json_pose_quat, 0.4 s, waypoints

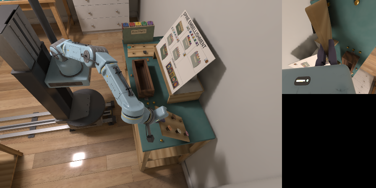R 605 -539 983, 68 5 -73, -72 -7 -69, 7. Base. Camera 459 -832 1670, 8 55 -83, 99 -9 4
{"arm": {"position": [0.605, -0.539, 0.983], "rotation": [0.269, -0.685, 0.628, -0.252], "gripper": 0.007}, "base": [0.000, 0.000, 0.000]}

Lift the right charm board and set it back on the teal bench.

{"arm": {"position": [0.575, -0.542, 0.994], "rotation": [0.253, -0.692, 0.634, -0.236], "gripper": 0.000}}
